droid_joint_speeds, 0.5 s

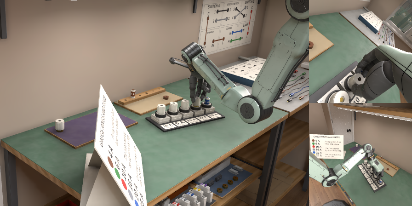R joints 17 11 106 -38 -105 65, 506 -250 86, 0 -1 -100, -10 -100 1, 29, tips 21 31 149, 31 79 150, 8 79 149, -13 52 67. Torso joints 724. Base. Camera -130 1282 723, 45 -81 -38, -86 -51 8

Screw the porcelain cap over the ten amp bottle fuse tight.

[0.28, -0.26, 0.33, 0.67, 0.61, -1.26, 0.69, 0.000, -0.009, 0.001, 0.000, 0.010, 0.000, 0.000, 0.004, 0.000, 0.000, -0.004, 0.009, 0.000, 0.000, 0.000, 0.000]
